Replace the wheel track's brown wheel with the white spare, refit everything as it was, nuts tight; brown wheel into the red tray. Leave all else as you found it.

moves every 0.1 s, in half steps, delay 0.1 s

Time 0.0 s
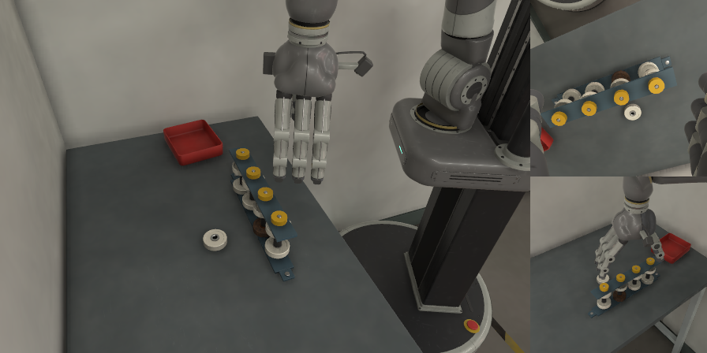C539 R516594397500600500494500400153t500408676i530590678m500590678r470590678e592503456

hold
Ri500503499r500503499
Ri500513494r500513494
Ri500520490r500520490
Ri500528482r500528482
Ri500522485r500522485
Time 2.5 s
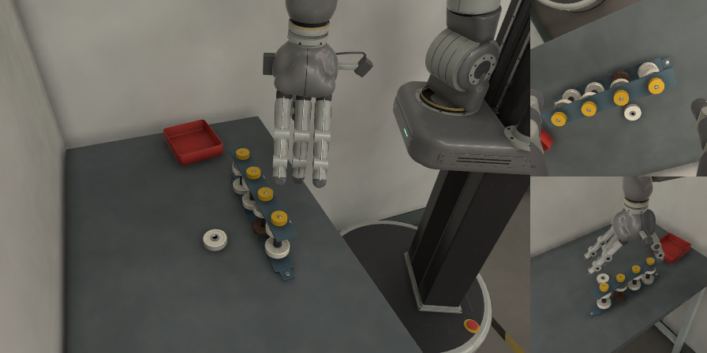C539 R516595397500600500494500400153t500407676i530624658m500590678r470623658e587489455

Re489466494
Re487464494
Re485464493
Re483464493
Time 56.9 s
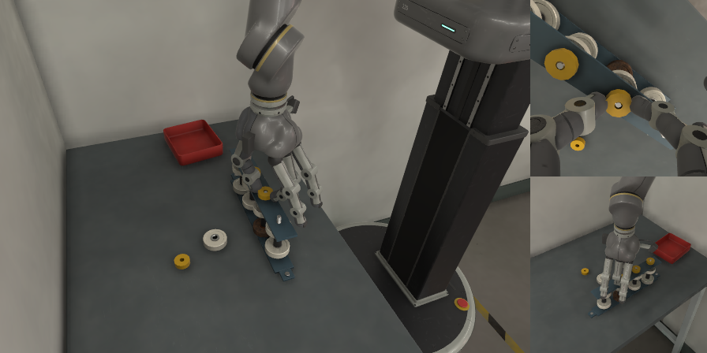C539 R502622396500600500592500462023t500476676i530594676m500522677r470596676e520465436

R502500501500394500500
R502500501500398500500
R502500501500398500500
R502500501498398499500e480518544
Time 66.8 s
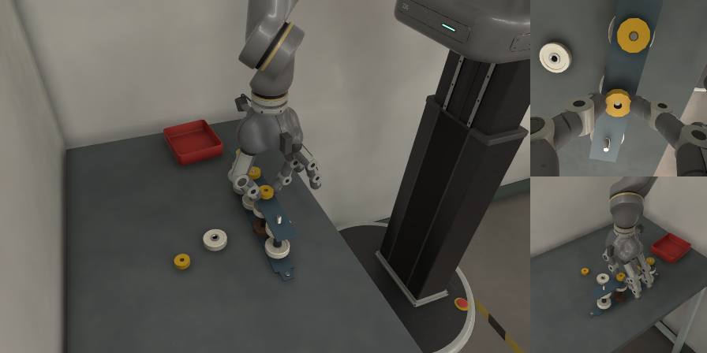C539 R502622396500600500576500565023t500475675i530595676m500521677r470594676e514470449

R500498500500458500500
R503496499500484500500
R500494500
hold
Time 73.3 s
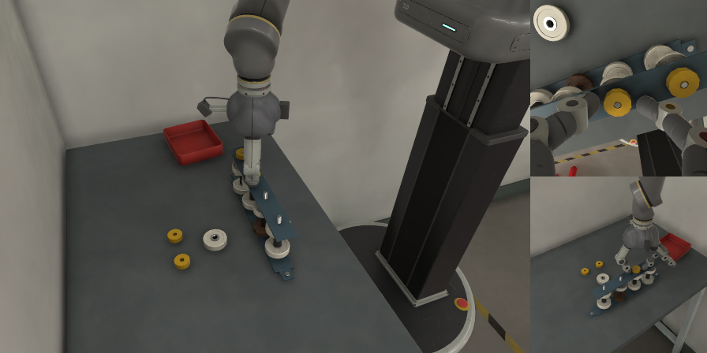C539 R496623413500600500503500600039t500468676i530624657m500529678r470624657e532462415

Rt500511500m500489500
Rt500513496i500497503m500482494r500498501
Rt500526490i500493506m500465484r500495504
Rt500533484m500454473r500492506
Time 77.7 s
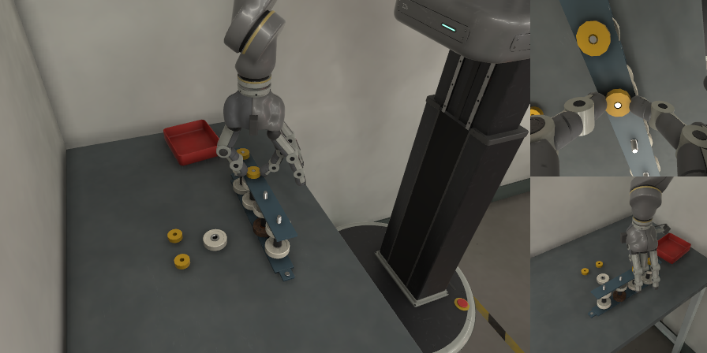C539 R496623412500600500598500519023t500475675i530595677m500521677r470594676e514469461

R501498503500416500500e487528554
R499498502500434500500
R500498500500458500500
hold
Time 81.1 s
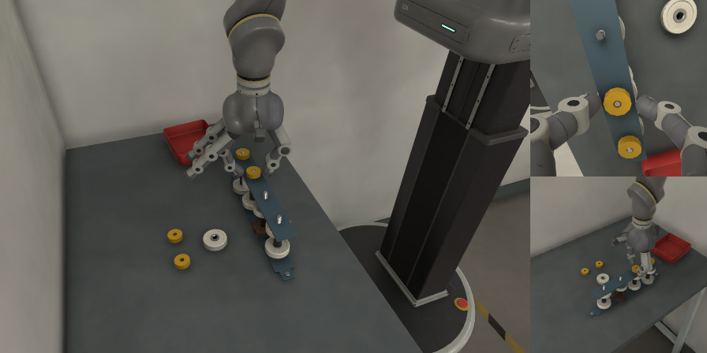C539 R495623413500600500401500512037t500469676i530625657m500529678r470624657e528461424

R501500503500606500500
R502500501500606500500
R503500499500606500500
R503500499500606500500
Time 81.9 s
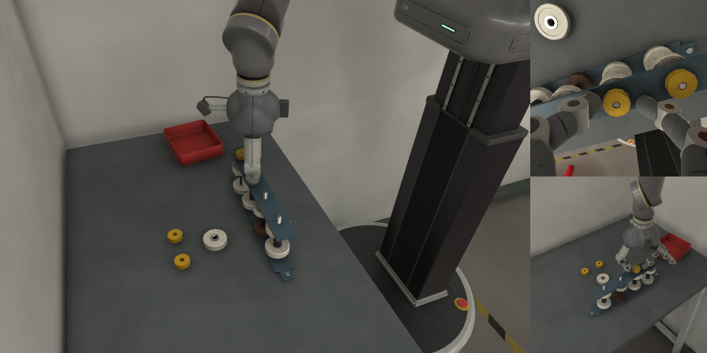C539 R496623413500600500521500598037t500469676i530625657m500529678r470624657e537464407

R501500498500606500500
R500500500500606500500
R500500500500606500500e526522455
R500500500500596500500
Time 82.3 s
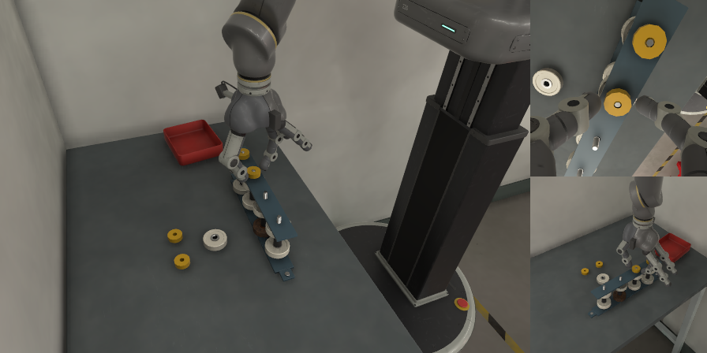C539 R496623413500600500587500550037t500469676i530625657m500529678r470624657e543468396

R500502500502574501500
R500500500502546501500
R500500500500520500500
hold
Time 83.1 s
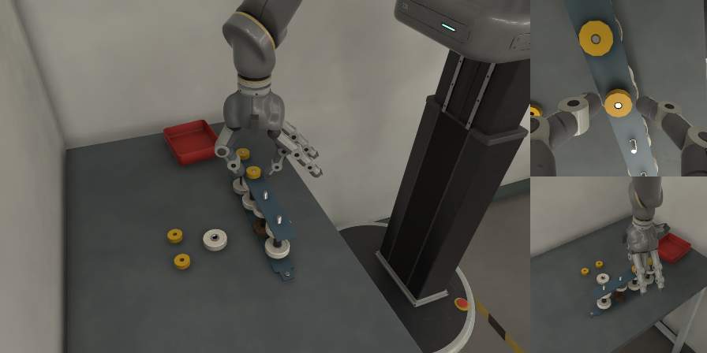C539 R496623412500600500600500503037t500469676i530625657m500529678r470624657e546471392

Rt500505500m500494500
Rt500505500m500495500
Rt500502500m500496499
Rt500506498i500496503m500490496r500496504
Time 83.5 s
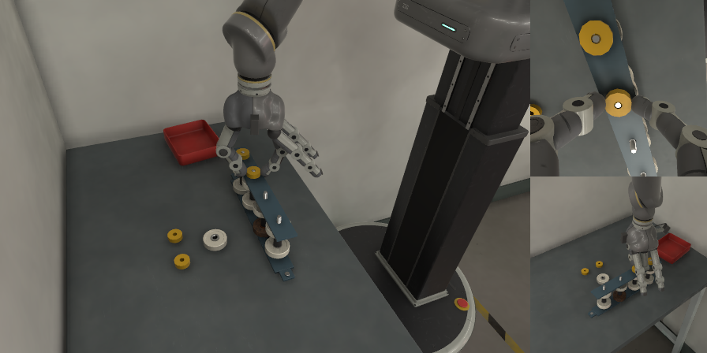C539 R496623412500600500600500503025t500474676i530625657m500523679r470624657e546471392

Rt500510497i500493506m500484494r500493506
Rt500511496i500493506m500483493r500493506
R500498500500490500500t500512496i500492506m500482494r500492506
R502498501500468500500i500492506r500492506
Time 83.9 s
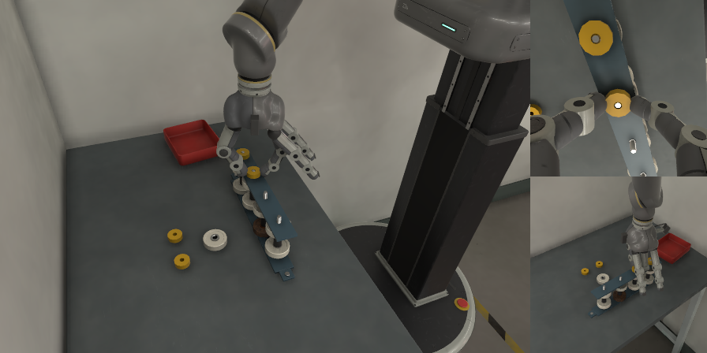C539 R496623412500600500600500506023t500475676i530617663m500521678r470617663e546471392

R502498501500442500500i500492506r500492506
R501498503500414500500i500492505r500492505
R502500501500398500500i500492505r500492505
R500500500500394500500i500492505r500492505e470476552
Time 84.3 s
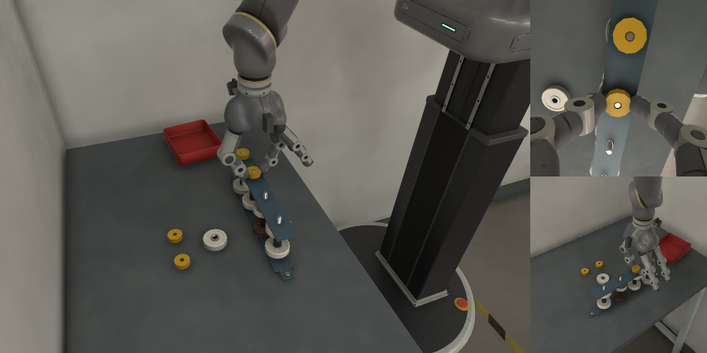C539 R496623413500600500579500562022t500475676i530607670m500521678r470607670e541467399

R499498502500392500500i500492505r500492505
R501498503500392500500
R500498500500392500500
R500498500500392500500
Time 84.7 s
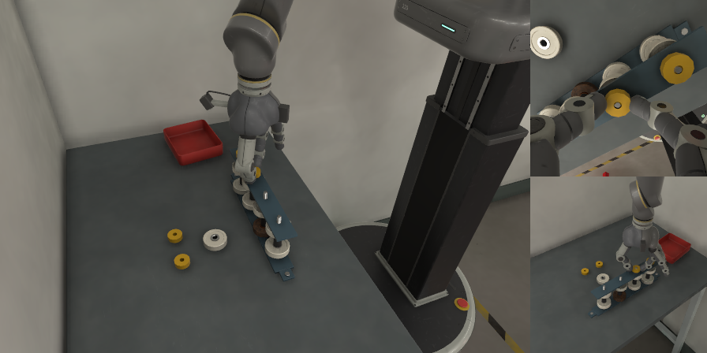C539 R496623413500600500506500600023t500475676i530600675m500521678r470600675e535463410

R499498502500394500500
R500500500500394500500
R500500500501394498500
R500498500499394497500
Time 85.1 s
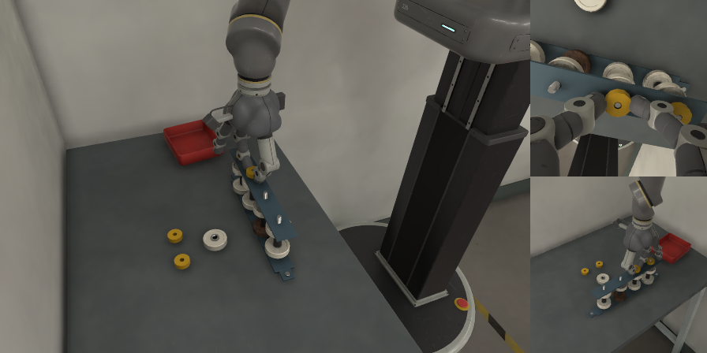C539 R496623412500600501431499572023t500475676i530599675m500521678r470600675e531461418

R500498500498394499500
R500498500500394500500
R500498500500394500500
R500500500500394500500
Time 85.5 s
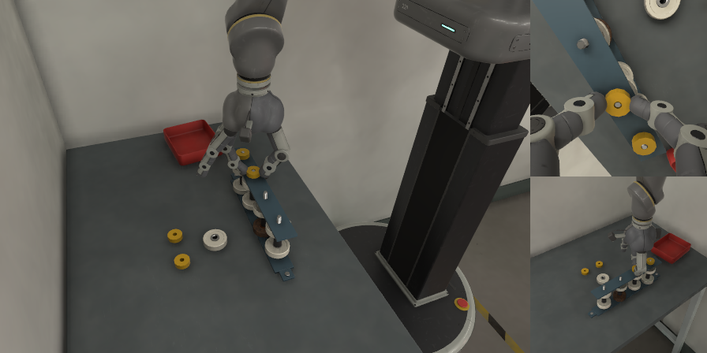C539 R496623412500600500400500497023t500475676i530599675m500521678r470600675e528461425

R502500501500394500500
R502498501500394500500
R500498500501394498500
R500500500501392498500
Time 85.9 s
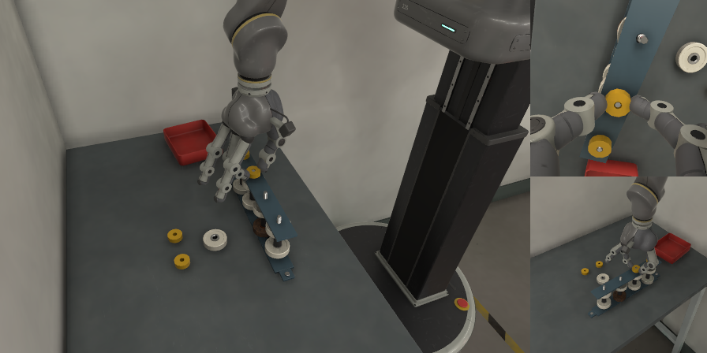C539 R496622412500600500435500424023t500475676i530599675m500521678r470600675e525461432

R502500501500394500500
R502498501500394500500
R500498500500394500500
R500500500500394500500
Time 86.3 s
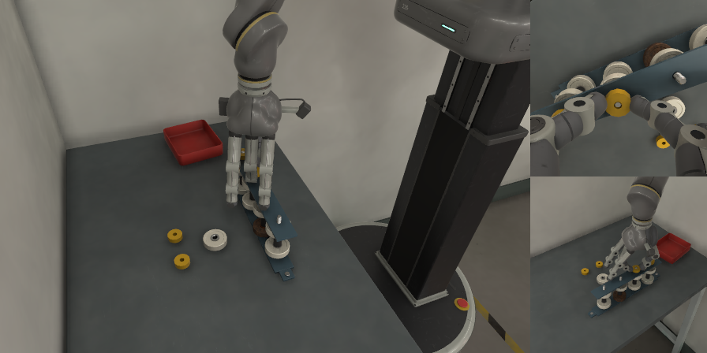C539 R496622412500600500512500401023t500475676i530599675m500521678r470600675e522462439

R502498501500394500500
R502498501500394500500
R502500501501394498500
R502498501501394498500
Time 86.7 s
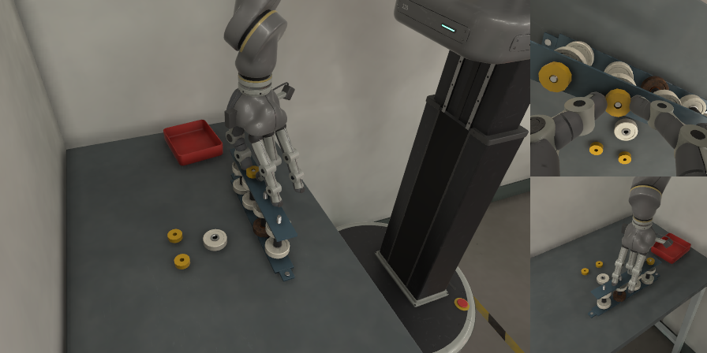C539 R496622412500600500581500441023t500475676i530599675m500521678r470600675e518464448

R500498500500394500500
R502500501500396500500
R502500501500398500500
R502498501500398500500
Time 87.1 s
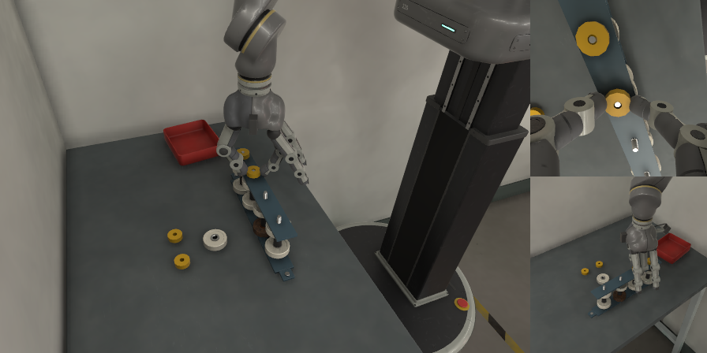C539 R496622412500600500598500518023t500475676i530599675m500521678r470600675e516466455

R502498501498404499500e487522552
R500500500498422499500
R499498502500446500500
R502498501500474500500
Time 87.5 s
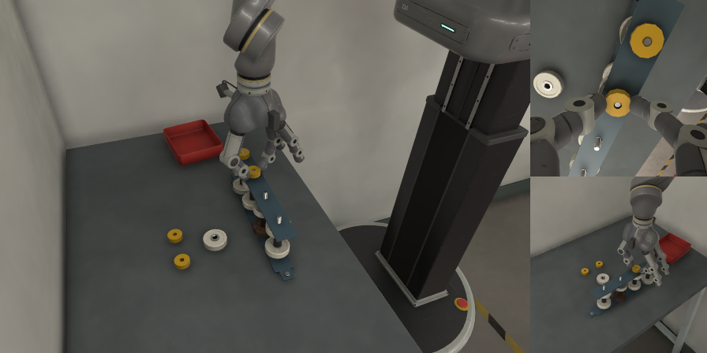C539 R496622413500600500571500571023t500475676i530599675m500521678r470600675e514470462

hold
hold
Rt500510496m500485494
R502496501t500505499m500493498
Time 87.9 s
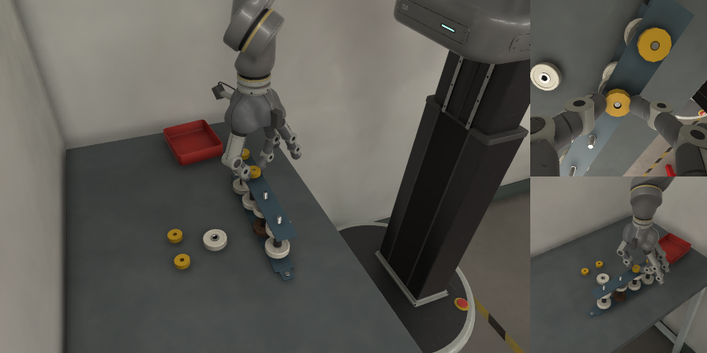C539 R496622413500600500569500573023t500475676i530599675m500521678r470600675e514470463

Rt500499500m500501500
R500498500500504500500t500499500m500502500
R500498500500522500500t500498500m500503500e500498500
R500498500500548500500t500497500m500504500
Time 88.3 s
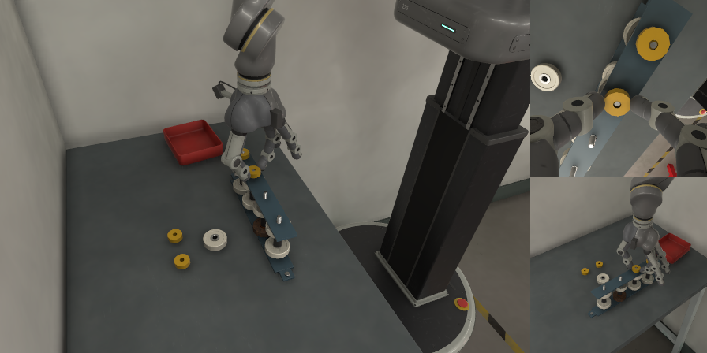C539 R496622413500600500574500567027t500473676i530599675m500523678r470600675e514470463

R503500499500576500500t500494500i500509494m500506500r500509494e515476450
R501500498500596500500i500514491r500514491e522468428
R499498497502606501500t500496499i500515490r500515490
R500500500502608501500t500500499i500516489r500516489
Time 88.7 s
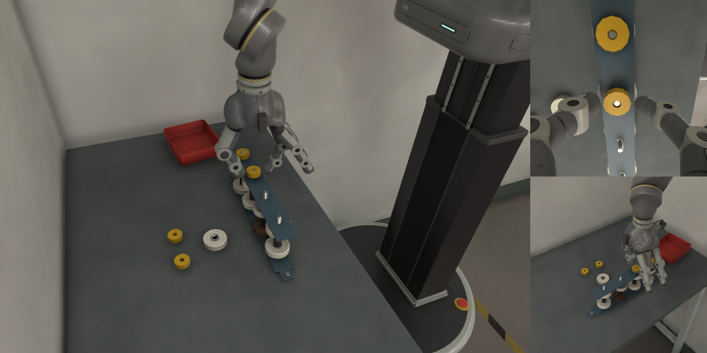C539 R496622412500600500600500505038t500468676i530611668m500528678r470611668e517464452

R499500502500608500500t500501500i500513490r500512490
R498500499500606500500r500509493
R500500500500606500500i500504496r500505496
R500500500500606500500i500504496
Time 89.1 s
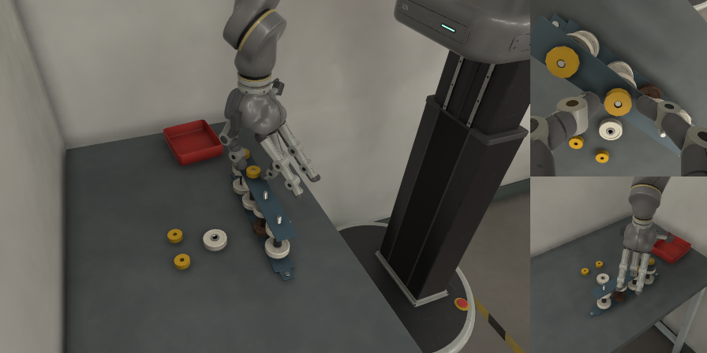C539 R496622412500600500571500429038t500468676i530621660m500529678r470624657e520462443

R500500500500608500500
R500500500500606500500i500503497
R500500500500606500500i500503497
R500500500500606500500
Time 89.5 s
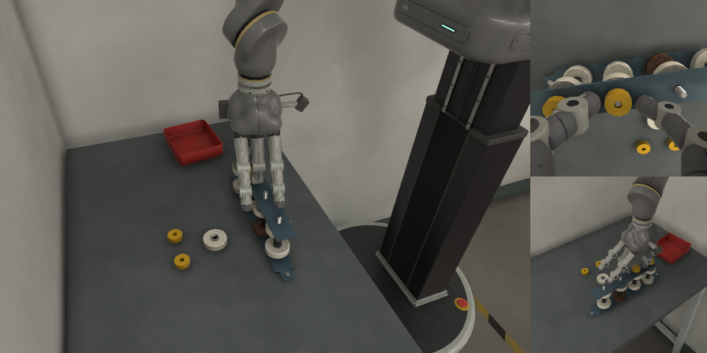C539 R496622412500600500495500400037t500468676i530620661m500529678r470625657e523461435

R499500502500606500500i500503497
R499500502500606500500
R500500500500606500500i500503497
R500498500500606500500i500503497
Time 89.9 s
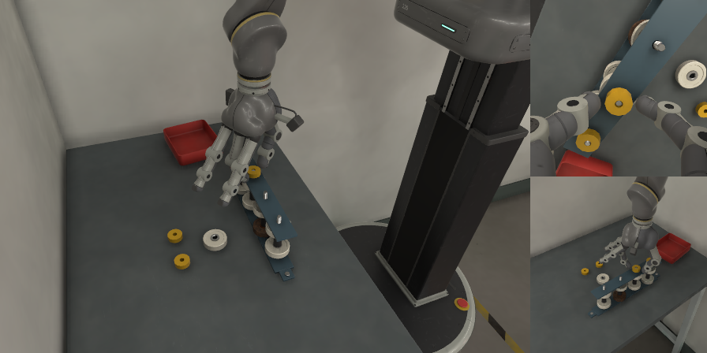C539 R496622413500600500423500436037t500468676i530619662m500529678r470625657e526460428

R500498500500606500500i500503497
R500500500500606500500i500503497
R500502500500606500500i500503497
R500500500500606500500
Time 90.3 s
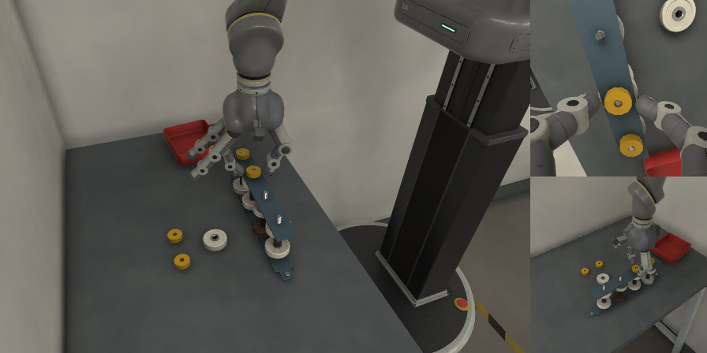C539 R496622413500600500401500514037t500468676i530616664m500529678r470625657e529461421

R502500501500606500500i500505496
R502500501500606500500
R502500501500606500500
R500500500500606500500i500505496
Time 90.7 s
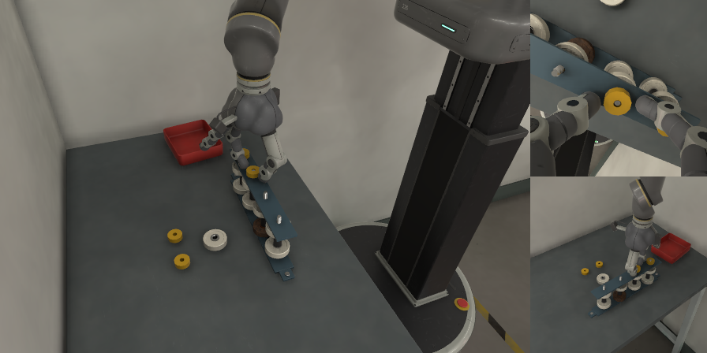C539 R496622413501600500444500583037t500468676i530620661m500529678r470625657e533462414

R500500500500606500500i500505496
R500500500502606501500
R502500501502604501500
R503502499500604500500
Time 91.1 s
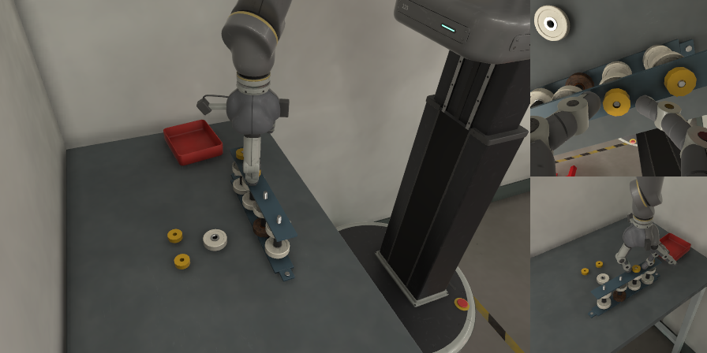C539 R496622413500600500523500597037t500468676i530624657m500529678r470625657e539464404

R501500498500606500500
R500500500502606501500
R501500498502606501500
R501502498500602500500
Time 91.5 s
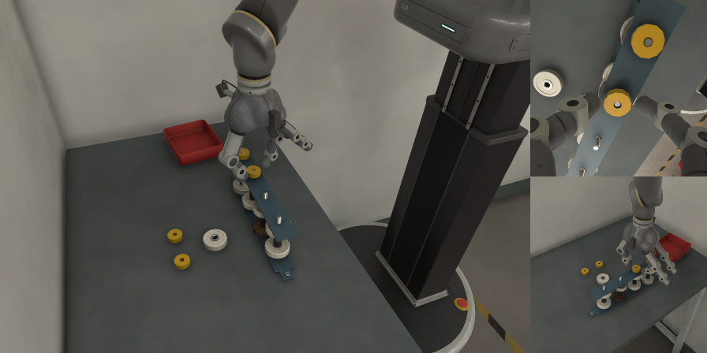C539 R496622413500600500582500557037t500468676i530625657m500529678r470625657e544468396

R500500500500584500500
R499500502500560500500
R502500501500530500500
R500500500500508500500
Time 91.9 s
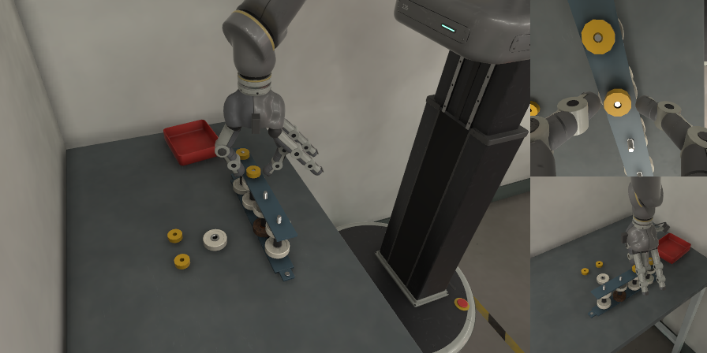C539 R496622412500600500600500503037t500468676i530625657m500529678r470625657e549474388

hold
hold
Rt500505500m500495500
Rt500506500m500494500
hold
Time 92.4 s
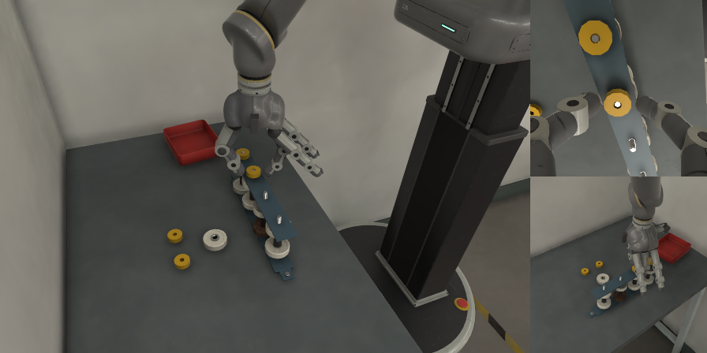C539 R496622412500600500600500503034t500470676i530625657m500527678r470625657e549474388

Rt500506500m500495500
Rt500502499m500496499
Rt500505498i500496503m500491497r500498502
Rt500509496i500493506m500485494r500494505
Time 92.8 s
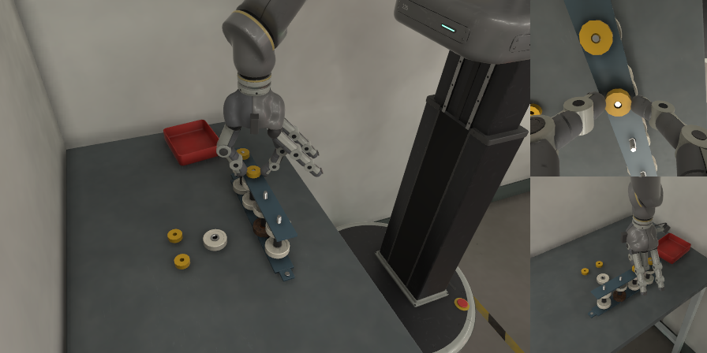C539 R496622412500600500600500503025t500474676i530624658m500522678r470624657e549474388

Rt500512496i500493506m500483493r500491508
R500500500500496500500t500511496i500492506r500492507
R500498500500478500500t500512496i500492506m500483494r500492506
R500498500500454500500i500492506r500492506
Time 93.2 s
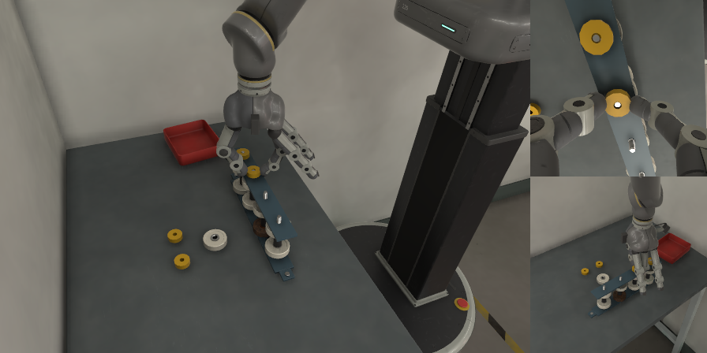C539 R496622412500600500599500510023t500475675i530615665m500521677r470615665e549473388

R501500503500424500500i500492505
R501498503500402500500i500492505r500498501e470470545
R501498503500394500500i500492505
R499500502500392500500i500492505r500499500
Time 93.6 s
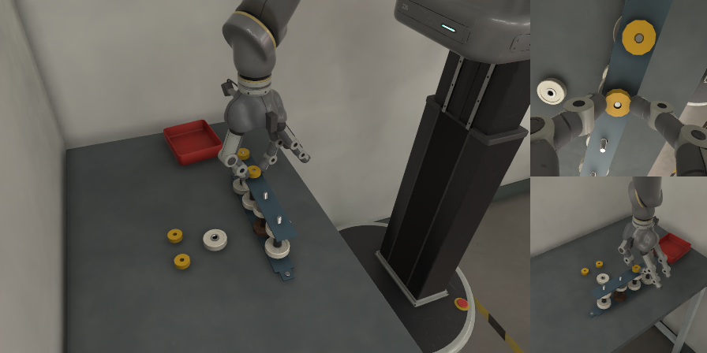C539 R496622413500600500577500564023t500475675i530606670m500521678r470607671e545469394

R500498500500392500500
R500498500500394500500
R499500502498394499500
R499498502498394499500
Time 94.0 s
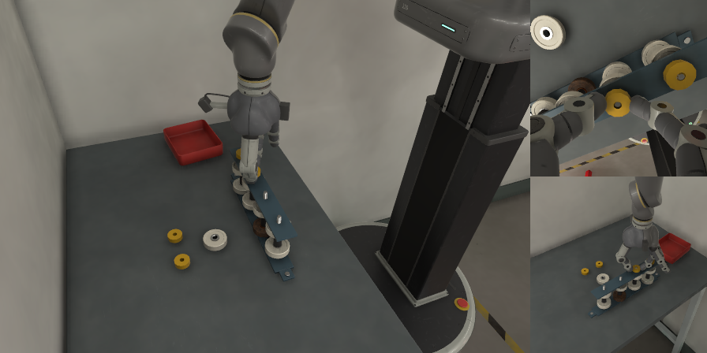C539 R496622413500600500494500600023t500475675i530600675m500521678r470602674e537463407

R500498500500394500500
R500498500500392500500
R500498500500392500500
R500500500500394500500
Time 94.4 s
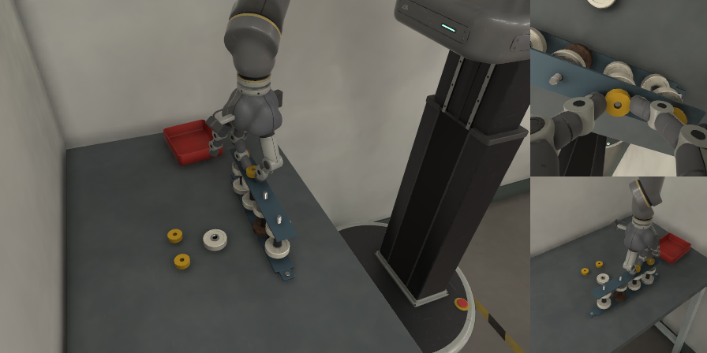C539 R496622412500600500422500563023t500475675i530600675m500521678r470602674e532461416

R500500500500394500500
R500498500499394497500
R500498500499394497500
R502500501500394500500
